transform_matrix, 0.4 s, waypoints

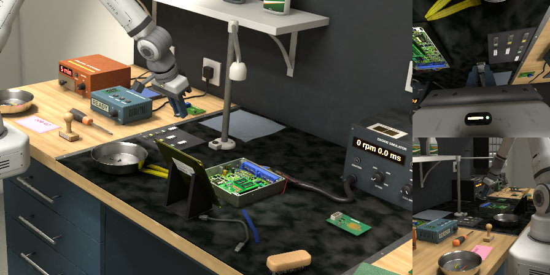R 490 -327 140, 43 -2 -90, 5 100 0, 15. Camera -702 -1599 796, 66 65 -38, 72 -69 6
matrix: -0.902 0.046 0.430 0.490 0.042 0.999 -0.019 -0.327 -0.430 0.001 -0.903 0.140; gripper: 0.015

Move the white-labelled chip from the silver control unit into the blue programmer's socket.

matrix: -0.911 0.023 0.411 0.517 0.022 1.000 -0.008 -0.182 -0.411 0.001 -0.912 0.146; gripper: 0.000
